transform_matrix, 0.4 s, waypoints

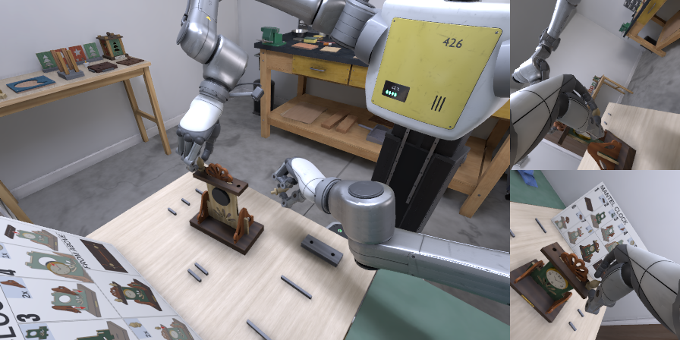R 632 -205 191, 18 -13 -97, 86 51 9, 15, tips 16 29 122, 18 73 124, 7 47 80, -11 44 71. L 505 -73 130, 23 -60 -77, 38 78 -50, 3, tips 17 -36 122, 19 -62 124, 7 -49 68, -11 -47 60. Base. Camera 817 249 539, -47 -63 -61, -79 62 -2
right matrix: -0.486 0.855 0.180 0.632 0.850 0.510 -0.133 -0.205 -0.206 0.089 -0.975 0.191; gripper: 0.015; thumb: 0.016 0.029 0.122; index: 0.018 0.073 0.124; middle: 0.007 0.047 0.080; ring: -0.011 0.044 0.071
left matrix: -0.896 0.379 0.231 0.505 0.176 0.780 -0.600 -0.073 -0.408 -0.497 -0.766 0.130; gripper: 0.003; thumb: 0.017 -0.036 0.122; index: 0.019 -0.062 0.124; middle: 0.007 -0.049 0.068; ring: -0.011 -0.047 0.060
base: 0.000 0.000 0.000

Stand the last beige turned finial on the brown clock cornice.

right matrix: -0.493 0.852 0.176 0.632 0.845 0.517 -0.136 -0.205 -0.207 0.082 -0.975 0.192
left matrix: -0.969 0.082 0.234 0.517 -0.073 0.807 -0.586 -0.073 -0.237 -0.585 -0.776 0.158; gripper: 0.000; thumb: 0.019 -0.050 0.117; index: 0.022 -0.049 0.116
